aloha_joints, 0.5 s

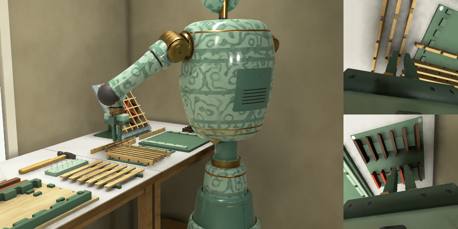R joints 35 19 -29 79 72 -123 37, 495 -231 59, 1 -1 -100, 48 -88 1, 16. L joints 26 52 -43 101 85 -102 8, 391 333 50, 0 0 -100, -85 -53 0, 16. Torso joints 413. Base. Camera -1449 1176 569, 83 -52 -20, -53 -85 0
[0.462, 0.908, -0.752, 1.769, 1.476, -1.776, 0.144, 0.15, 0.613, 0.330, -0.504, 1.380, 1.253, -2.144, 0.639, 0.14, 0.413, 0.000, 0.000, 0.000]

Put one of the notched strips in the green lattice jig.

[0.437, 0.858, -0.766, 1.691, 1.388, -1.704, 0.078, 0.15, 0.544, 0.444, -0.484, 1.436, 1.192, -2.063, 0.558, 0.14, 0.413, 0.000, 0.000, 0.000]
